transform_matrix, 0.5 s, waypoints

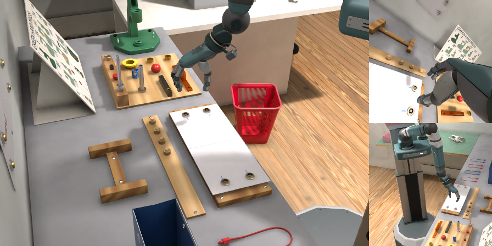R 495 270 115, 0 0 -100, 86 50 1, 60, tips 15 10 125, 24 84 125, 6 84 126. Base. Camera -135 1216 811, 46 -66 -59, -82 -57 0
matrix: -0.502 0.865 0.005 0.495 0.865 0.502 0.002 0.270 -0.001 0.005 -1.000 0.115; gripper: 0.060; thumb: 0.015 0.010 0.125; index: 0.024 0.084 0.125; middle: 0.006 0.084 0.126
base: 0.000 0.000 0.000

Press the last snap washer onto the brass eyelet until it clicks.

matrix: -0.511 0.860 -0.002 0.430 0.860 0.511 0.000 0.237 0.001 -0.002 -1.000 0.166
